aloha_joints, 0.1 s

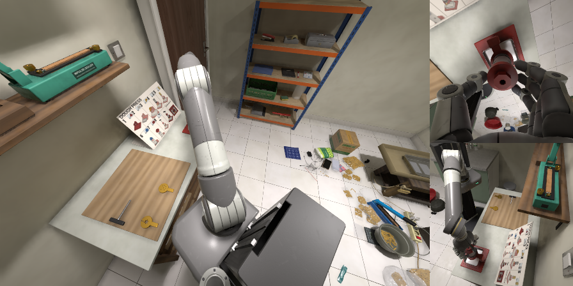R joints 26 47 -9 62 -17 84 30, 653 -361 1014, 0 0 -100, 2 -100 0, 61, tips 0 -41 176, 30 36 178, 0 43 179, -30 36 178. Torso joints 765. Base. Camera -7 103 1627, 44 -43 -79, -71 -71 0
[0.461, 0.828, -0.162, 1.089, -0.296, 1.464, 0.516, 0.40, 0.000, -0.041, 0.176, 0.030, 0.036, 0.178, 0.000, 0.043, 0.179, -0.030, 0.036, 0.178, 0.765, 0.000, 0.000, 0.000]

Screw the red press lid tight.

[0.457, 0.828, -0.168, 1.090, -0.291, 1.463, 0.540, 0.30, 0.000, -0.026, 0.172, 0.030, 0.032, 0.177, 0.000, 0.033, 0.177, -0.030, 0.031, 0.176, 0.765, 0.000, 0.000, 0.000]
